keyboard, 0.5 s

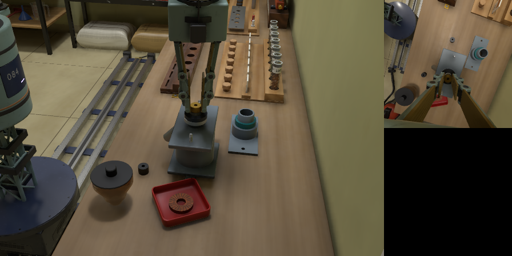R 15 456 769, 0 100 0, 100 0 3, 25. Camera 637, 1 57 82, 100 -1 0

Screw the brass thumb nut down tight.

> e44 x24
